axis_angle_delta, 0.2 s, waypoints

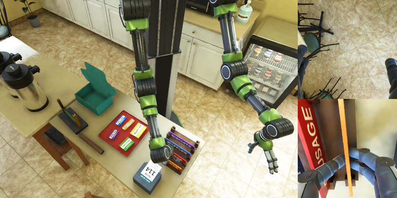R 518 -181 869, -4 5 -100, 59 -80 -6, 0, tips 0 -9 144, 12 9 146, -12 9 146. L 727 221 1056, 48 0 -88, -88 0 -48, 126, tips 0 75 145, 12 -74 147, -12 -74 147. Base. Camera 914 -415 1977, -60 19 -77, 30 95 0

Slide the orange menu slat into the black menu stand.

right position: -0.1 -0.1 1.1; gripper: 0.0; thumb: 0.0 2.2 -1.3; index: 0.0 -1.8 -0.9; middle: 0.0 -1.7 -0.8
left position: 0.0 0.0 0.0; rotation: -0.23 -0.97 0.00 0.1
base: 0.0 0.0 0.0
